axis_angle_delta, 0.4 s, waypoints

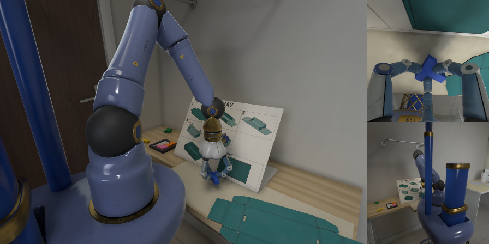R 374 23 37, 1 0 -100, -30 -95 0, 21, tips 0 -21 132, 16 9 133, -14 8 132. Base. Camera -40 -386 439, 55 77 -32, 80 -59 -3

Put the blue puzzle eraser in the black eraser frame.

position: -1.2 10.7 1.8; rotation: -0.01 -0.01 1.00 6.8; gripper: 0.6; thumb: 0.0 0.4 -0.2; index: -0.8 -0.5 -0.5; middle: 0.7 -0.3 -0.4
